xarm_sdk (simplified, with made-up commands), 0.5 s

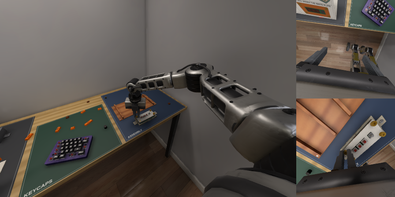R 535 -190 859, 0 0 -100, -50 -87 0, 11. L 297 313 1080, 0 0 -100, 0 -100 0, 110. Base. Head -29 36. Camera 117 -42 1302, 71 -39 -58, -48 -88 0
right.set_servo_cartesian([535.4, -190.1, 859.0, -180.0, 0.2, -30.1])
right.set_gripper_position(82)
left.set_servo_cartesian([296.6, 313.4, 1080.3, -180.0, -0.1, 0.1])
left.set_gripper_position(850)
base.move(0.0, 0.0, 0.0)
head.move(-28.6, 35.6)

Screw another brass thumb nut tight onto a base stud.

right.set_servo_cartesian([535.4, -190.0, 859.0, -180.2, -0.2, -96.5])
right.set_gripper_position(44)
head.move(-28.5, 35.6)
